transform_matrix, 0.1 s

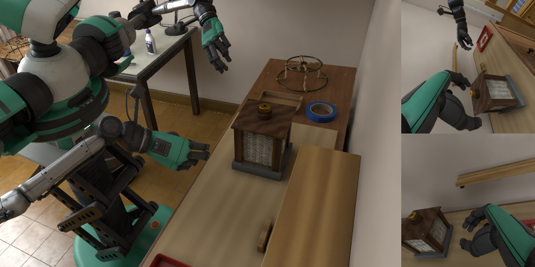R 482 -14 1034, 20 74 -64, 97 -26 1, 20, tips 15 30 124, 24 64 125, 7 64 125, -10 40 66, -22 39 59. L 432 301 1103, 58 0 -82, -18 98 -12, 70, tips 15 -4 125, 23 -89 126, 6 -89 126, -10 -41 66, -21 -39 59. Base. Camera 771 -497 1533, -39 67 -63, 90 43 -10
right matrix: 0.158 0.966 0.202 0.482 0.620 -0.257 0.741 -0.014 0.769 0.008 -0.640 1.034; gripper: 0.020; thumb: 0.015 0.030 0.124; index: 0.024 0.064 0.125; middle: 0.007 0.064 0.125; ring: -0.010 0.040 0.066; little: -0.022 0.039 0.059
left matrix: -0.796 -0.176 0.579 0.432 -0.214 0.977 0.003 0.301 -0.566 -0.121 -0.816 1.103; gripper: 0.070; thumb: 0.015 -0.004 0.125; index: 0.023 -0.089 0.126; middle: 0.006 -0.089 0.126; ring: -0.010 -0.041 0.066; little: -0.021 -0.039 0.059
base: 0.000 0.000 0.000

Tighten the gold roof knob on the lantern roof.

right matrix: 0.159 0.966 0.202 0.483 0.620 -0.257 0.741 -0.014 0.768 0.008 -0.640 1.033; middle: 0.006 0.064 0.125; little: -0.022 0.039 0.060
left matrix: -0.792 -0.183 0.582 0.430 -0.224 0.974 0.001 0.302 -0.568 -0.130 -0.813 1.103; middle: 0.007 -0.089 0.126; ring: -0.010 -0.041 0.065
